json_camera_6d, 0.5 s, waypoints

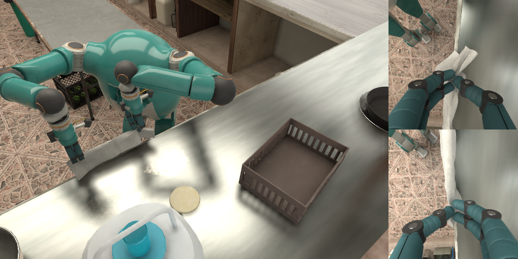R -391 88 933, -1 70 71, 60 57 -56, 0, tips 0 -7 144, 12 6 146, -12 6 146. L -206 -10 1029, 0 70 72, 62 56 -55, 0, tips 0 8 146, 12 -5 147, -12 -4 147. Camera 816, 0 -70 -71
{"right": {"position": [-0.391, 0.088, 0.933], "rotation": [0.802, -0.421, 0.424, 0.597, 0.572, -0.562], "gripper": 0.000, "thumb": [0.000, -0.007, 0.144], "index": [0.012, 0.006, 0.146], "middle": [-0.012, 0.006, 0.146]}, "left": {"position": [-0.206, -0.010, 1.029], "rotation": [0.788, -0.442, 0.428, 0.615, 0.563, -0.552], "gripper": 0.000, "thumb": [0.000, 0.008, 0.146], "index": [0.012, -0.005, 0.147], "middle": [-0.012, -0.004, 0.147]}}

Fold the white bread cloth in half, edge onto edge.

{"right": {"position": [-0.422, 0.082, 0.988], "rotation": [0.805, -0.421, 0.417, 0.593, 0.578, -0.561], "gripper": 0.000, "thumb": [0.000, -0.005, 0.143], "index": [0.012, 0.004, 0.145], "middle": [-0.012, 0.004, 0.145]}, "left": {"position": [-0.236, -0.012, 1.081], "rotation": [0.800, -0.430, 0.419, 0.600, 0.575, -0.556], "gripper": 0.000, "thumb": [0.000, -0.002, 0.142], "index": [0.012, 0.003, 0.144], "middle": [-0.012, 0.004, 0.144]}}
